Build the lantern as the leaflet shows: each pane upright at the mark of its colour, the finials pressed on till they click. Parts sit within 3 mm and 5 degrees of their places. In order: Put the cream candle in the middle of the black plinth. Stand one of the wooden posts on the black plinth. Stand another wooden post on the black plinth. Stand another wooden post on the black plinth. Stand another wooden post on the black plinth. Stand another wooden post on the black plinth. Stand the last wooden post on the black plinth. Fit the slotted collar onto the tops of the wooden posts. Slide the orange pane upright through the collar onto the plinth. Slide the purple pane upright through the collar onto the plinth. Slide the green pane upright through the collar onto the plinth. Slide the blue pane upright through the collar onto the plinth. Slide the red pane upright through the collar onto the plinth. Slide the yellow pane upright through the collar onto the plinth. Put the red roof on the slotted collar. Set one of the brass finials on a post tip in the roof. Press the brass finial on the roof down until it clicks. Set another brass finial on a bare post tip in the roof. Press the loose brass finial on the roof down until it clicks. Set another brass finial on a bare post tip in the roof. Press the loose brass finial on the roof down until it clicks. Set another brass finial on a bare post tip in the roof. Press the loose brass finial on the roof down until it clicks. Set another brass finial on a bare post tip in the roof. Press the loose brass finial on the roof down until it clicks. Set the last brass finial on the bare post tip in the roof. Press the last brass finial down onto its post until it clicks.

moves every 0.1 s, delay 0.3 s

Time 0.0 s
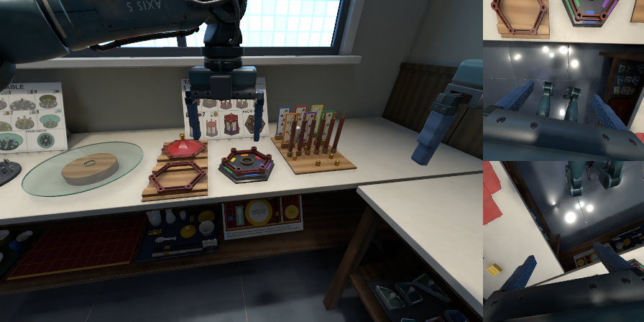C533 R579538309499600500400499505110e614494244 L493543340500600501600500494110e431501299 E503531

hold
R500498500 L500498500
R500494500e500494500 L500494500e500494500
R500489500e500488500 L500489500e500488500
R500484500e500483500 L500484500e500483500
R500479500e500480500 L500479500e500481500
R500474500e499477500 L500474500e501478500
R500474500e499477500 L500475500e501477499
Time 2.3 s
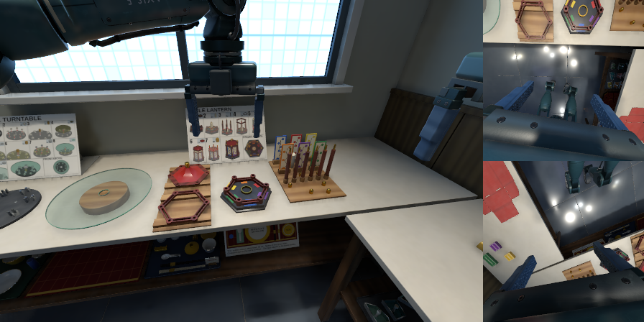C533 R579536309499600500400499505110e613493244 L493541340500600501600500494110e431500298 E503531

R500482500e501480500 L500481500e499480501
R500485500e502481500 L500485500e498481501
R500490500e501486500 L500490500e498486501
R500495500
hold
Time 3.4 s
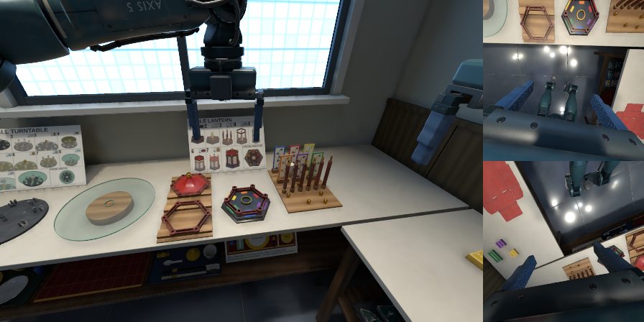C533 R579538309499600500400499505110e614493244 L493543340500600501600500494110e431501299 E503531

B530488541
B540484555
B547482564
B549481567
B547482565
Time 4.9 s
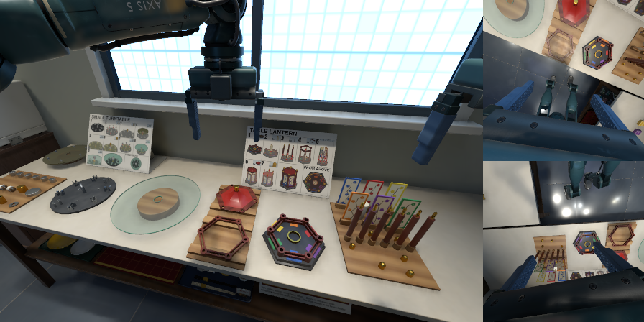C532 R579538309500600501400500505110e614494244 L493542340500600501600500494110e431501299 E503531

B535470560
B532472555
B527476546
B520483533
B511491519
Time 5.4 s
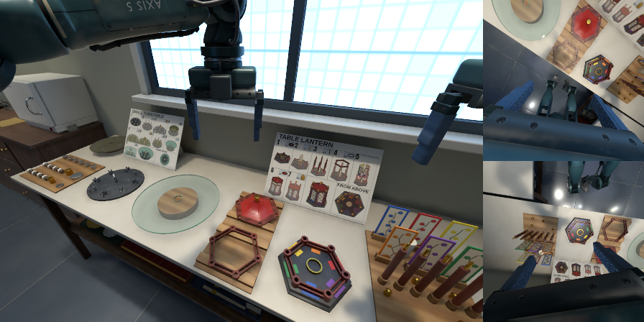C533 R579538309499600500400499505110e614493243 L492543340500600501600500494110e430501298 E503531

hold
hold
hold
hold
hold
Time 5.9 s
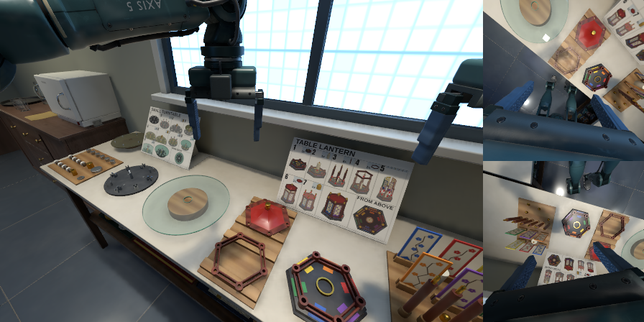C533 R579538309499600500400499505110e614493244 L493543340500600501600500494110e431501299 E503531

hold
hold
E499500
E485505
E458513
E423524
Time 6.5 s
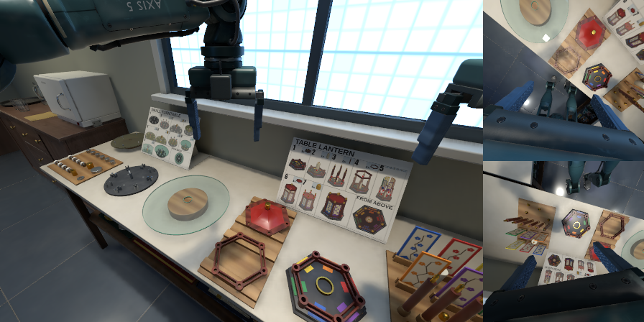C532 R579538309499600500400499505110e614493244 L493543340500600501600500494110e431501299 E503531

E392534
E371540
E365542
E375539
E400531
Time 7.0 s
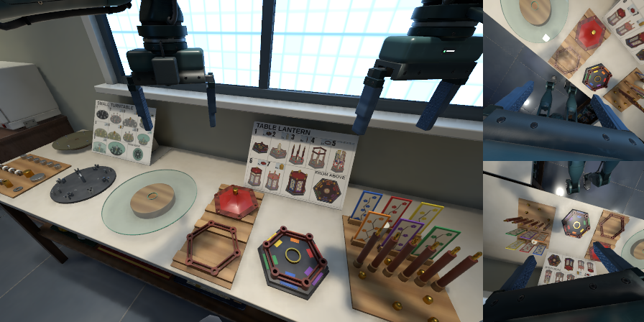C538 R549536331499600500404499472110e603491280 L457540332500600501596500527110e412499273 E485537

E435520
hold
hold
hold
hold
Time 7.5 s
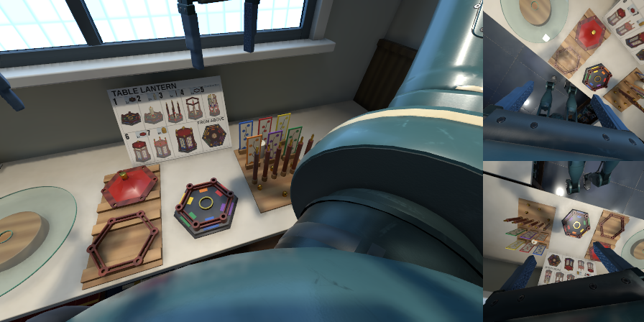C548 R487532343500600500433499426110e560488328 L408537295500600500568500574110e401495221 E452547

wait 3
R501500501500501500500
R503500504500504501500
R506499508501508501500
R509498513501513502500
R513498518501518503500
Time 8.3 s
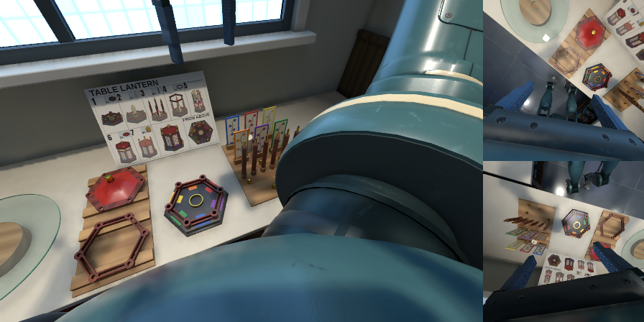C549 R484532343500600500434499425110e558488330 L407537293500600500566500576110e401495218 E451548

R518499523500523504500e517506497
R522500526500527504500e519507496
R526501528500531505500e521511496
R529503530499534506500e523515497
R533507531497537506500e524517497
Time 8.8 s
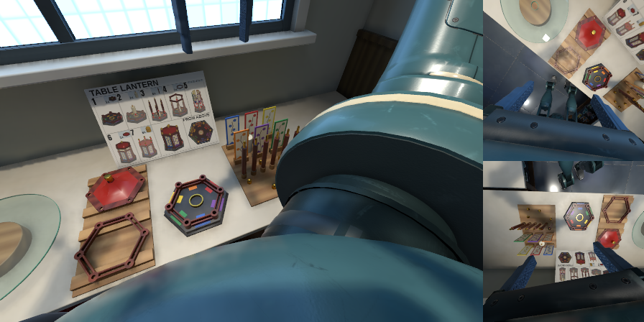C549 R491531352494600501414496449110e565491329 L407537293500600500566500576110e401495218 E451548

R536511532496540506500
R537516532495542506500
R536522530493544506500
R535527528491545505500
R533533526489545505500e517530502
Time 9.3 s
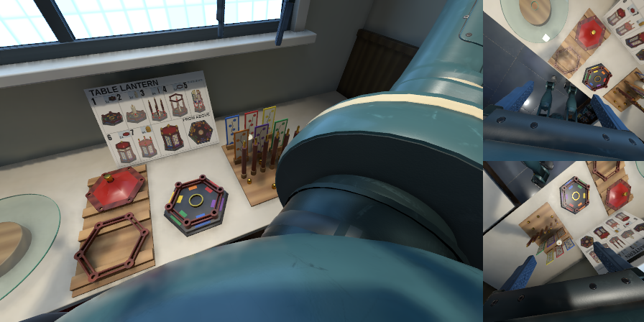C549 R507535368485599503402484514110e578501328 L407536293500600500566500576110e401495218 E451548

R529538524488544504500e514534505
R523543521487543502500e510536507
R517546517486543501500e505535509
R510547514486541500500e501534510
R503547512486539498500e496532512
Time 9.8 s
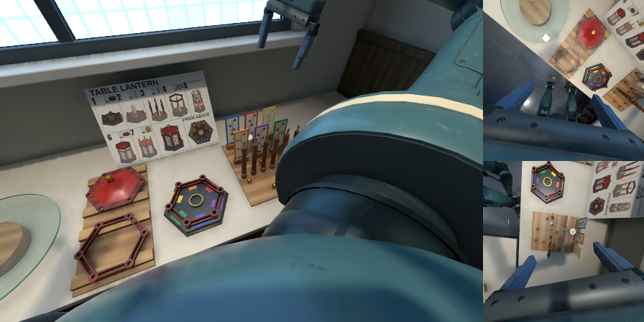C549 R523552382476597499445488583110e586518329 L407537293500600500566500576110e401495218 E451548

R497547509486537496500e492529513
R491545508487535494500e488526514
R487541506489532493500e485523515
R484536505491530492500e483521514
R483532505493528491500e482516514 Le500499499
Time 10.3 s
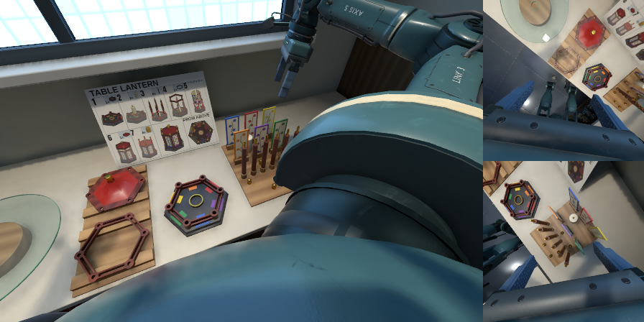C549 R525576389476597490514513598110e584534336 L406537293500600500565500576110e401495218 E451548

R482527505495526491500e481512513
R480523506497526490500e479509515
R481520506498523490500e479505514
R485514506500520491500e481503511
R486510506501517491500e482500510
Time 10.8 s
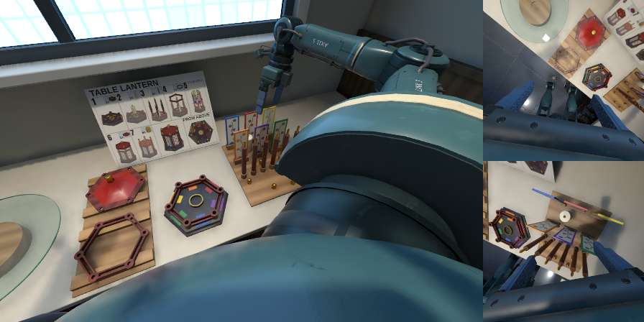C549 R516593392485598487563520575110e574543343 L407537293499600500566500576110e401495218 E451548

R488508506502515492500e483498509
R489504506503513494500e486498507
R492503505503511495500e490497505
R495502504503509495500
R496500504502506497500
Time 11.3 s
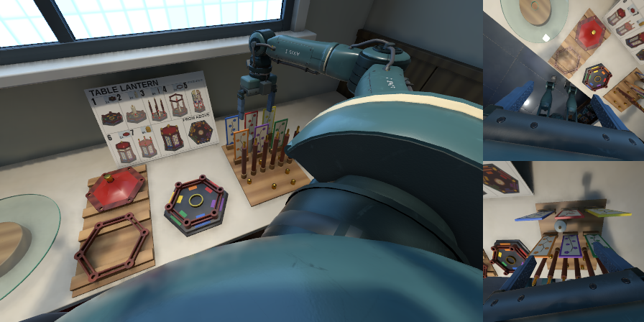C549 R508599395497600491586507550110e564542348 L407537293500600500566500576110e402495218 E451548

R497500502501504498500
hold
hold
R500502500500500500460 L500500498
R500510500500500500460 L499502489500498500500
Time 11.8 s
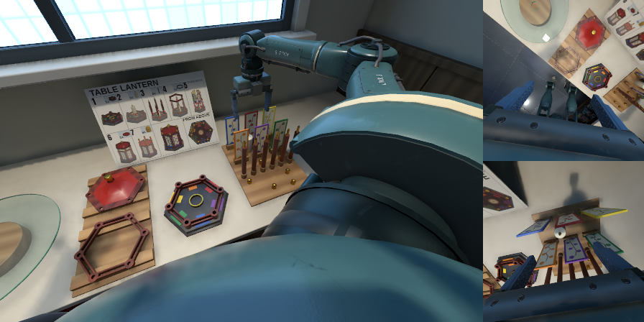C549 R506599397502600494592500539110e561542349 L407537293500600500566500576110e402495218 E451548

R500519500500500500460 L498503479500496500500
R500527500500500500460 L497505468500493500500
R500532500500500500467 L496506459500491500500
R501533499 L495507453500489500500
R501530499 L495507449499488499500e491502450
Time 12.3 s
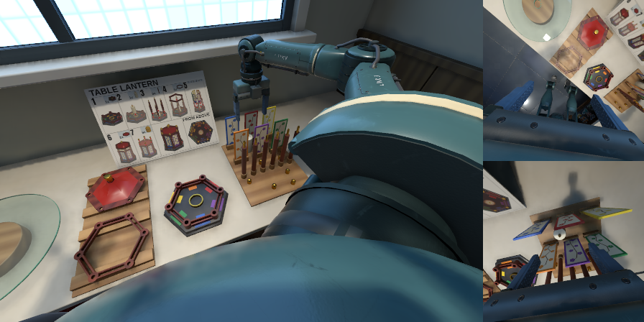C549 R506605397502600494592500539084e560544349 L406538287499600501563500578110e398495210 E451548

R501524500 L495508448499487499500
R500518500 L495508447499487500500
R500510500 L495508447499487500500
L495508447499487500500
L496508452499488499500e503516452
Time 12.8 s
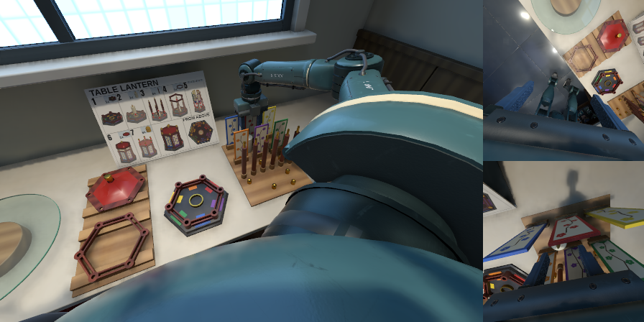C549 R506620397502600494592501539055e558548350 L404542261500600501544500590110e393497184 E451548

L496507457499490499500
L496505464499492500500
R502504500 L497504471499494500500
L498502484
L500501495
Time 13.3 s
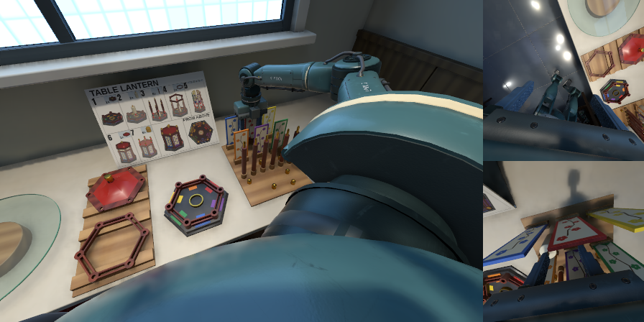C549 R505621397501600494592502539055e558548350 L401546236500600501525499597110e395507160 E451548

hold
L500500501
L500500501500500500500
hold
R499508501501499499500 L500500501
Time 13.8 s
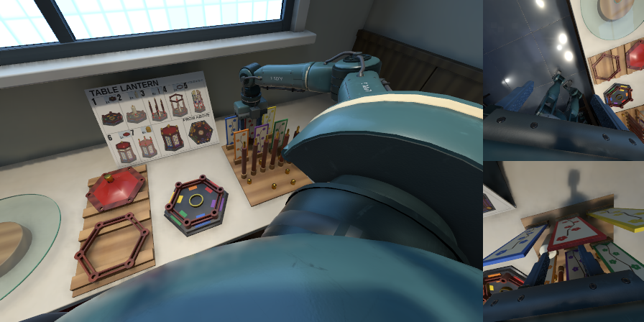C549 R505621397501600494592502539055e558548350 L401547229500600500521500598110e395509157 E451548

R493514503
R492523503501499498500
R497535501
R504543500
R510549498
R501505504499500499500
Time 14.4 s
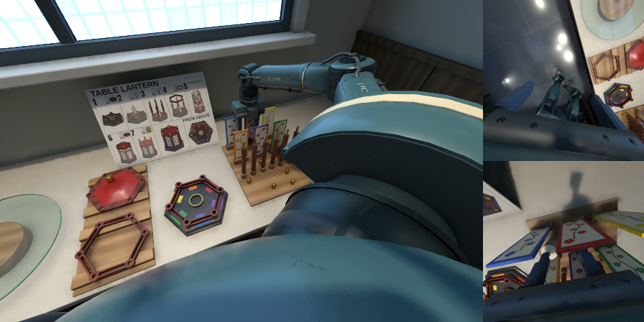C548 R501621399497600495592505539055e556549352 L401547230500600501521499598110e395510158 E451548

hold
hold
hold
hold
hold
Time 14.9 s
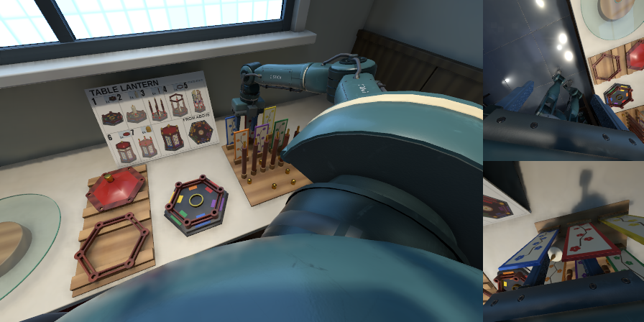C549 R500623398491599492592511539055e556549349 L401546229500600500521500598110e395509156 E451548

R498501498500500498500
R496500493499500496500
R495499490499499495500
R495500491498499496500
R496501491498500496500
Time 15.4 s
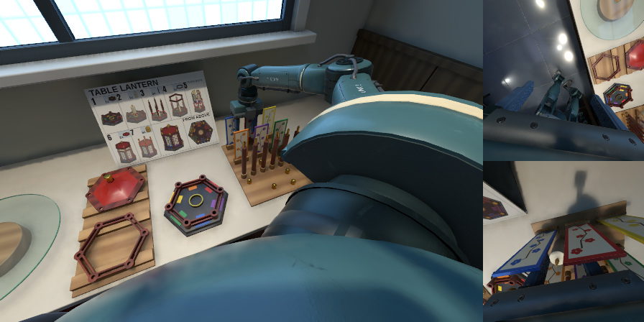C549 R499623398495600494592507539055e555549351 L401546229500600500521500598110e395509156 E451548

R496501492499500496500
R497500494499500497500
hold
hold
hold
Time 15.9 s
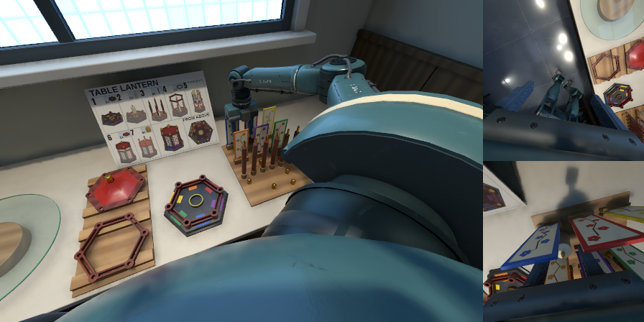C549 R497623393503600492592500540055e552550351 L401547229500600500521500598110e395509156 E451548

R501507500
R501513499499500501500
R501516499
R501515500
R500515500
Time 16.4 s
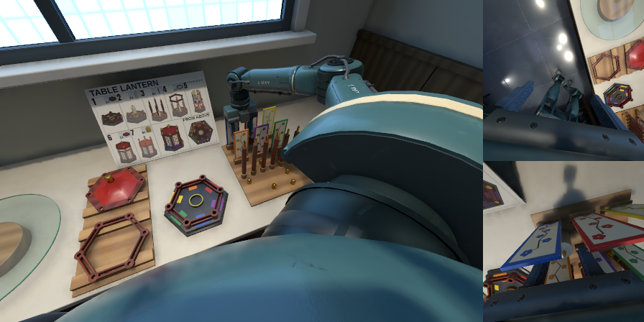C549 R497625393503599491592501540055e552551351 L401547229500600500521500598110e395509156 E451548

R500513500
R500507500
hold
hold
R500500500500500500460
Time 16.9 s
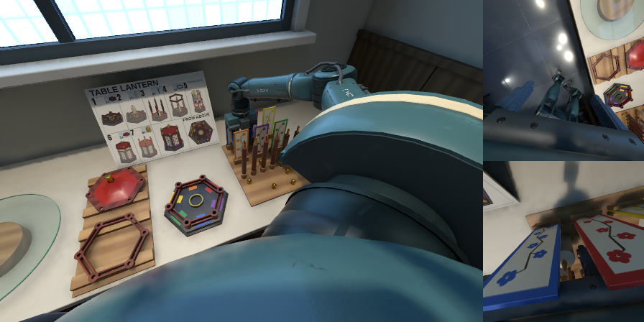C549 R497632393503599490592501540055e550553351 L401547229500600500521500598110e395509156 E451548

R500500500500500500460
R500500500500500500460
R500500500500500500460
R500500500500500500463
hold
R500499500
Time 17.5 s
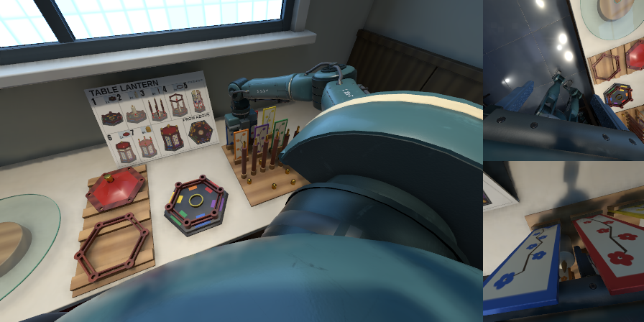C549 R497632393503599490592501540037e550553351 L401547229500600500521500598110e395509156 E451548

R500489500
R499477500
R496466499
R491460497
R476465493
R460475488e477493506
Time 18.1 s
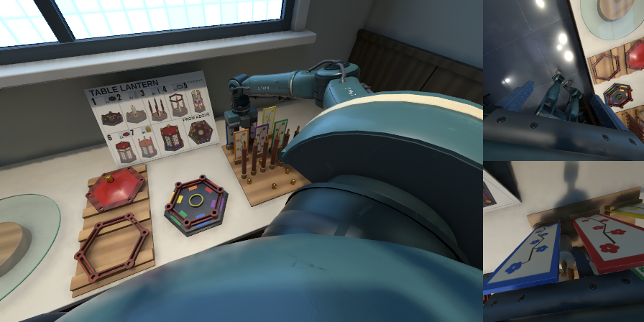C549 R497625393503599490592501540036e552550351 L401547229500600500521500598110e395509156 E451548

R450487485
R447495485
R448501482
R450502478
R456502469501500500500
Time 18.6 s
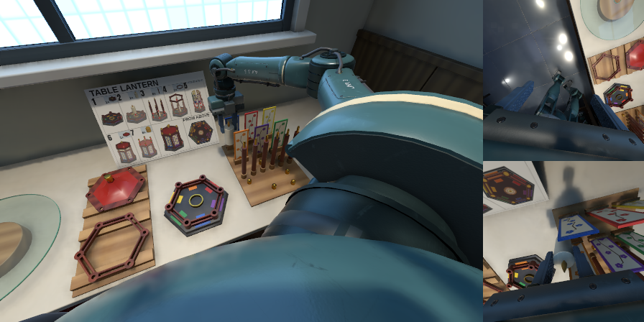C549 R480612387503599490592501540036e540548354 L401547229500600500521500598110e395509156 E451548

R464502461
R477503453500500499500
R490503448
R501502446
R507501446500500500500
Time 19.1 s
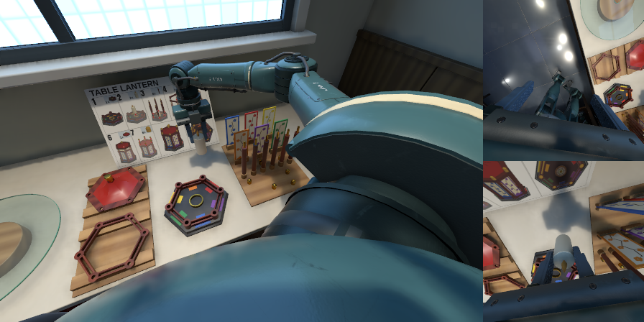C549 R458613371504600491592500540036e527550353 L401547229500600500521500598110e395509156 E451548

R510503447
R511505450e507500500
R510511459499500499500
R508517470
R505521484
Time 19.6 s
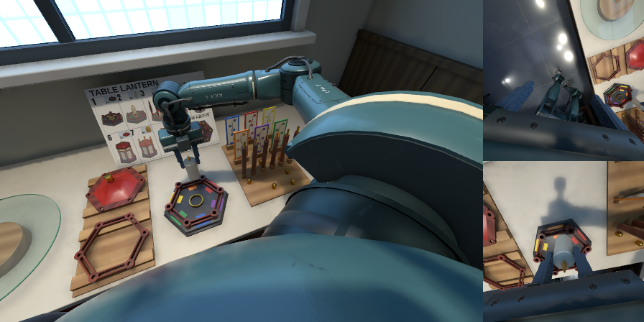C549 R459614343505600492592499540036e532551353 L401547229500600500521500598110e395509156 E451548

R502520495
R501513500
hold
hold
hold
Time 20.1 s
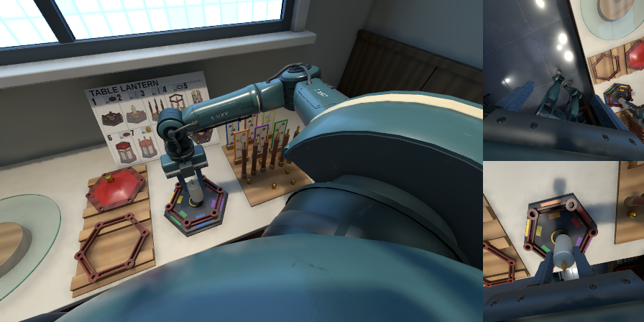C549 R463623332506599491592498540036e532555353 L401547229500600500521500598110e395509156 E451548

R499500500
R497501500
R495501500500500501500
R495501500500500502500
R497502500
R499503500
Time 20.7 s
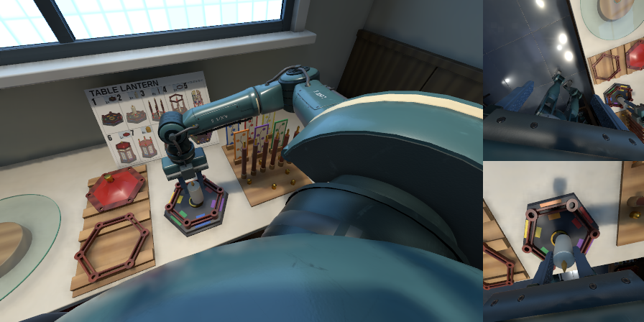C549 R462624333505599491592499540036e532555353 L401547229500600500521500598110e395509156 E451548

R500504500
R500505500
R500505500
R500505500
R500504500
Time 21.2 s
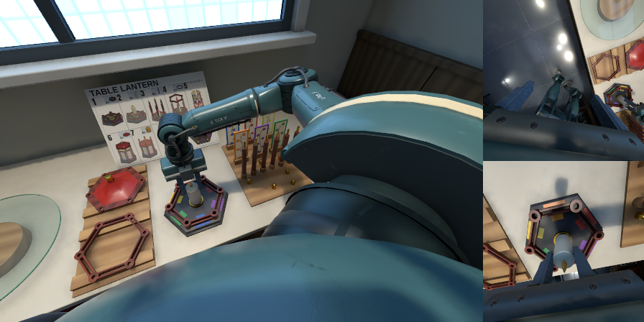C549 R461626333504600491592500540036e531556352 L401547229500600500521500598110e395509156 E451548

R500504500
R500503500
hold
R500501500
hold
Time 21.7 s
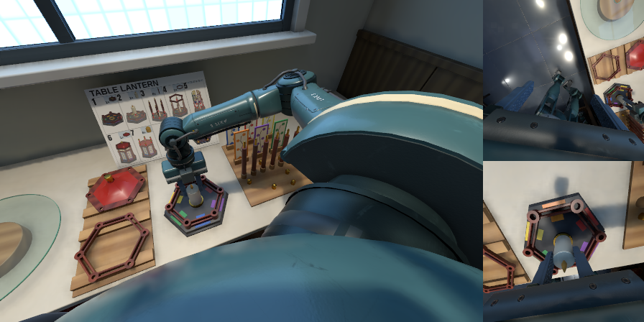C549 R461628333504600491592500540036e531557352 L401547229500600500521500598110e395509156 E451548

hold
R500501500500500500519
hold
hold
hold
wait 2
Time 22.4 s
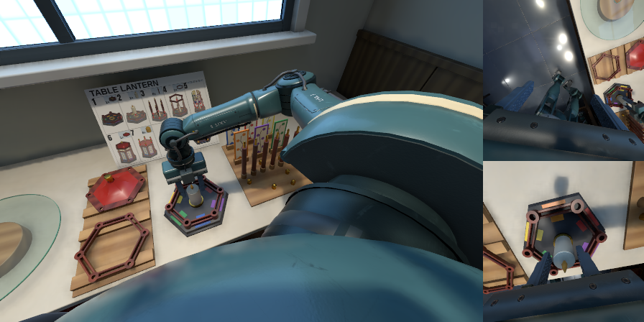C549 R461628333504600491592500540055e531557352 L401547229500600500521500598110e395509156 E451548

R500494500
R500482500
R500470501500501500500
R501462502501503500500
R507464505501508500500
R515472511501514500500
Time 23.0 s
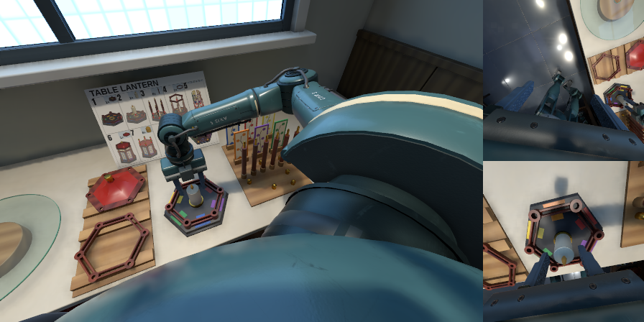C549 R461622333503600491592500539055e532554353 L401547229500600500521500598110e395509156 E451548

R521481516501517500500
R523487517501518501500
R523490517502518500500
R523491516502518500500
R522492516502518500500
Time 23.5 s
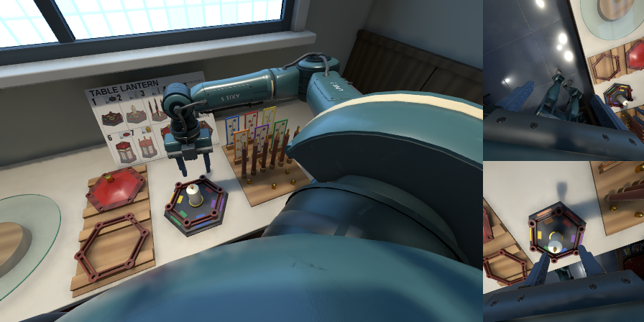C549 R469608339501600493599501516055e543548353 L401547229500600500521500598110e395509156 E451548

R522493516502518500500
R522492516502517499500
R523492517502517499500
R523492517501518499500
R523492516501518499500
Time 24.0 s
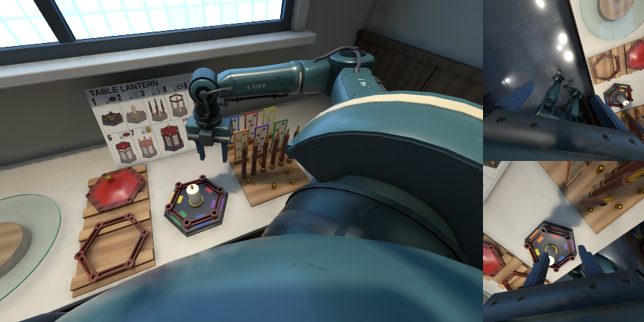C549 R480604347499600497599501483055e557545350 L401547229500600500521500598110e395509156 E451548

R524492517502518499500
R525491518502518499500
R524492517501516500500
R521493515501513500500
R515495510501508499500
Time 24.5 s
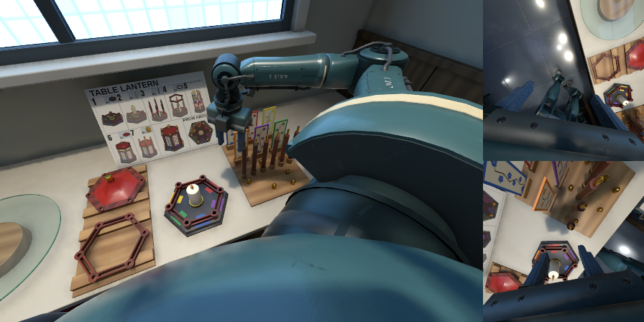C549 R493599357499600500588500452055e568542346 L401547229500600500521500598110e395509156 E451548

R507497505
hold
R500500500500500500500
hold
R501506500500500500475
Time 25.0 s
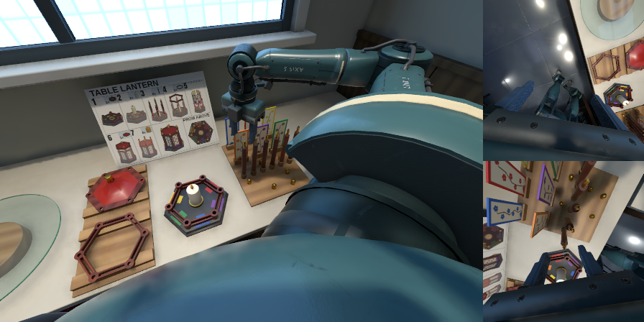C549 R499597361500600501581501441055e573541343 L401547229500600500521500598110e395509156 E451548

R502515501500501500500
R503525501
R502533501
R501535500
R501533500
R501527500
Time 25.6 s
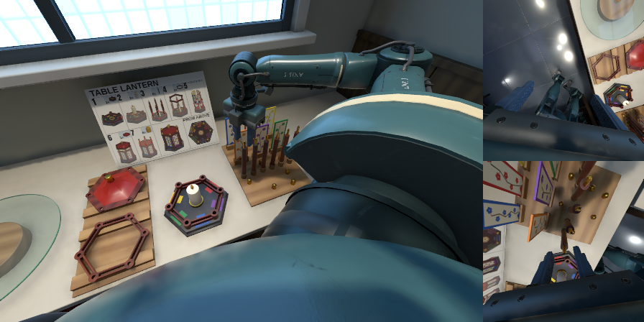C549 R500605361500600500580500440030e573542343 L401547229500600500521500598110e395509156 E451548

R501520500
R500513500
hold
hold
hold
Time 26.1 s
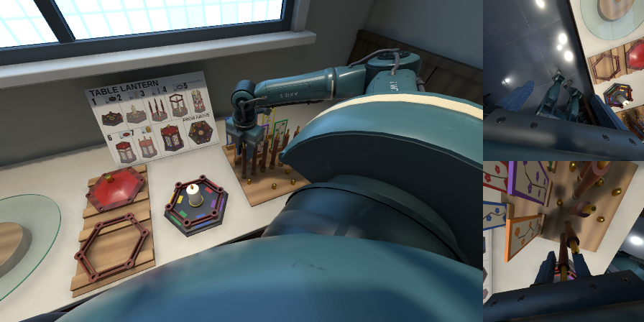C549 R500619361500600500580500440030e571545344 L401547229500600500521500598110e395509156 E451548

hold
R500500500500500500470
hold
hold
hold
hold
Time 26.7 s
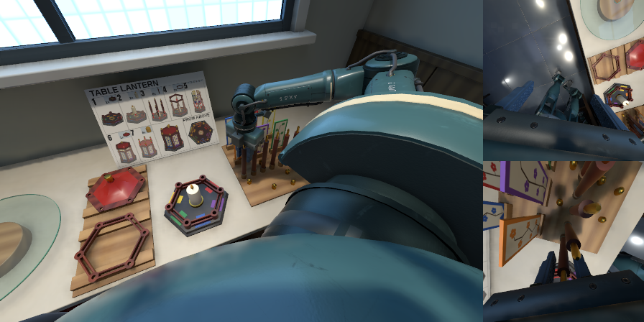C549 R500620361499600500580501440023e571545344 L401547229500600500521500598110e395509156 E451548

hold
R500498500
R500489500
R498479500500499500500
R490472500500497500500e497494503
R478471499500494500500e487495508
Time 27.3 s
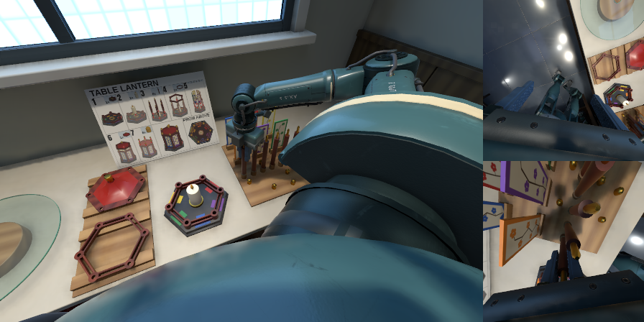C549 R500618361499600500580501440016e572544344 L401547229500600500521500598110e395509156 E451548

R464478498500491500500
R453487498500489500500
R448492497500487500500
R447493495500487500500
R448493489500486500500
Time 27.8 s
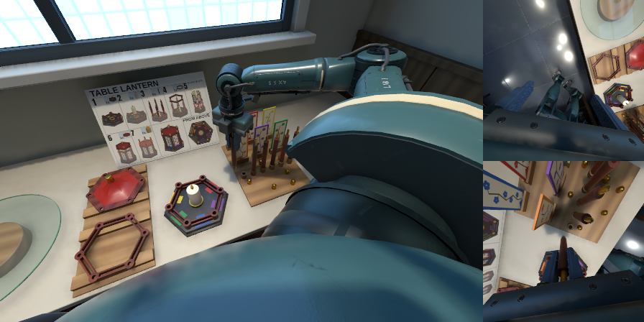C549 R486606361500600500587501451016e561544349 L401547229500600500521500598110e395510156 E451548

R450494483500486500500
R455494474501485500500
R459493467501485500500e460499501
R465493461500486501500e462497499
R470494457500487500500e466498498
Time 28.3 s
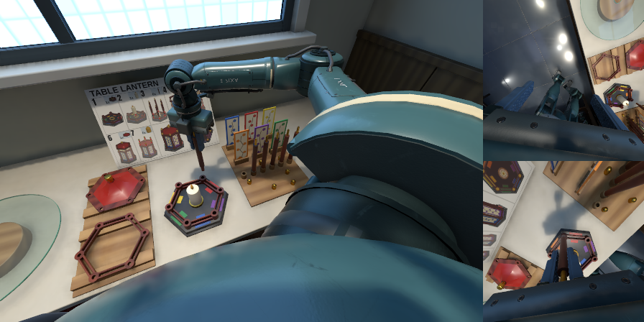C549 R460603353500600501597500475016e536547354 L401547229500600500521500598110e395510156 E451548

R474496456500487500500e466501496
R476498458500488500500e469500495
R481506465499491500500e473502494
R487514474499493500500e479507494
R493519486
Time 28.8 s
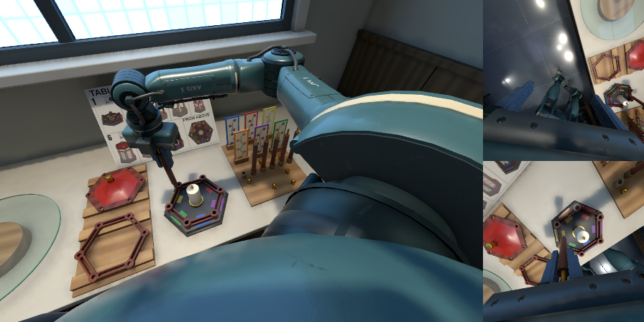C549 R445600331500600502600500499016e517546352 L401547229500600500521500598110e395509156 E451548

R498519495500498501500
R500512500
hold
hold
hold
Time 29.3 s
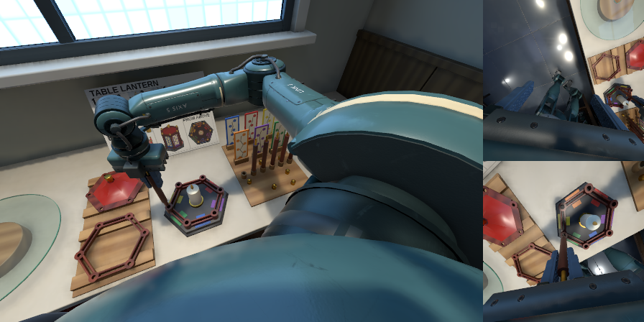C549 R441608324500600501600500506016e512550351 L401547229500600500521500598110e395509156 E451548

R501500500
R501502501
R501504502
R501505502499500500500
R501505500
R500505500
